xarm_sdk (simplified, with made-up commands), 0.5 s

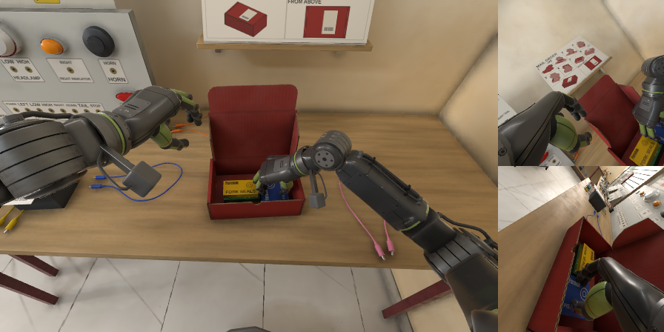R 473 -114 33, 21 -6 -98, 28 96 0, 33, tips 15 23 125, 24 71 126, 6 71 126, -10 41 66, -21 39 59. L 444 67 279, 49 -29 -82, -70 44 -57, 30, tips 15 -25 125, 24 -69 126, 6 -71 125, -10 -40 66, -22 -39 60. Base. Camera 101 -8 547, 67 -7 -74, -11 -99 0
right.set_servo_cartesian([473.2, -114.4, 33.0, -179.9, 12.4, 163.5])
right.set_gripper_position(288)
right.move_thumb(14.7, 23.1, 124.6)
right.move_index(23.6, 70.7, 125.6)
right.move_middle(6.4, 70.6, 125.7)
right.move_ring(-9.6, 40.6, 65.7)
right.move_little(-21.4, 39.4, 59.5)
left.set_servo_cartesian([444.2, 66.8, 278.8, -145.6, 0.8, -121.9])
left.set_gripper_position(266)
left.move_thumb(15.2, -24.9, 124.8)
left.move_index(23.6, -69.2, 125.7)
left.move_middle(6.0, -70.6, 125.3)
left.move_ring(-9.8, -40.2, 66.5)
left.move_little(-21.5, -39.2, 59.8)
base.move(0.0, 0.0, 0.0)

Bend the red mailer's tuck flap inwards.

right.set_servo_cartesian([473.1, -115.3, 30.8, -179.6, 12.3, 163.5])
right.set_gripper_position(292)
right.move_thumb(14.8, 23.2, 124.6)
right.move_index(24.5, 72.0, 126.2)
right.move_middle(6.4, 70.6, 124.9)
right.move_ring(-9.6, 40.6, 65.8)
right.move_little(-21.5, 39.2, 58.8)
left.set_servo_cartesian([441.5, 12.3, 288.6, -137.1, 0.5, -103.9])
left.set_gripper_position(236)
left.move_thumb(15.2, -26.1, 124.7)
left.move_index(23.6, -67.7, 125.7)
left.move_middle(6.0, -67.2, 124.8)
left.move_ring(-9.8, -40.2, 65.5)
left.move_little(-21.0, -39.2, 59.7)
base.move(0.1, 0.0, 0.0)
